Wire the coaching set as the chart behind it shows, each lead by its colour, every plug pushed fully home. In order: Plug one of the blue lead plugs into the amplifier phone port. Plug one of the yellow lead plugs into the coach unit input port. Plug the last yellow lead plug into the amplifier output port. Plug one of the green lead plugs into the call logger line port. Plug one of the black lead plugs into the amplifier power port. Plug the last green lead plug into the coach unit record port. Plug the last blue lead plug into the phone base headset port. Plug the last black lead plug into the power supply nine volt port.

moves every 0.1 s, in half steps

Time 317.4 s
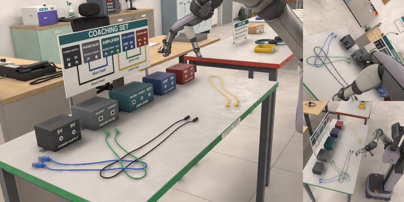C520 R518548476500600500412500548081t513490603i518589604m503590605r489590602e590522518

hold
Rm500499500
Ri498500500m500484499r500491501
Ri496500500m500463488r500464495
Ri496500500m501453468r502446473
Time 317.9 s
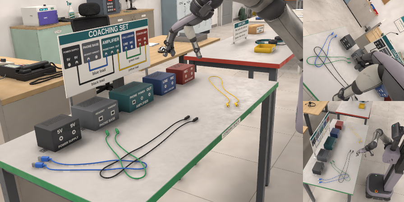C520 R518548476500600500412500548073t513490603i515589604m503562599r489565601e590522518

Ri497500500m502465463r502457456
Rr502480461
Rr501497479
Rm500498494
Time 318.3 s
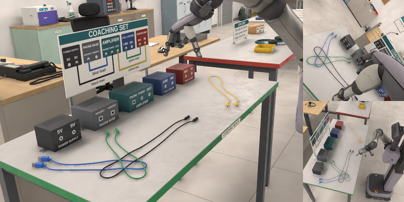C520 R518548476500600500412500548061t513489603i513589604m505537566r492533558e590522518

Rm500500496r500500497
R494502508499504501500m500500497
R472514543493522504500
R435538606486554508500
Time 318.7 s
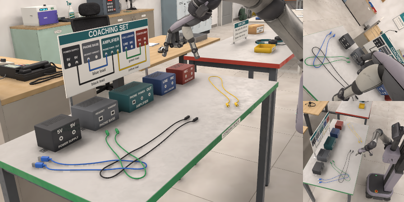C520 R516549479499600498416500554061t513489603i513589604m505536563r492533556e590523519

R403574682477588514500
R388610751477616519500
R402640793481628524500
R436650797492626524500
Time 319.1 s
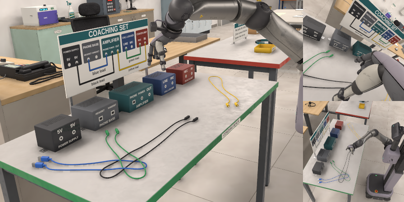C520 R498567518484598490463503593061t513489603i513589604m505536563r492533556e584531529

R470638758501608521500
R495600685505576514500
R503556605505544509500
hold
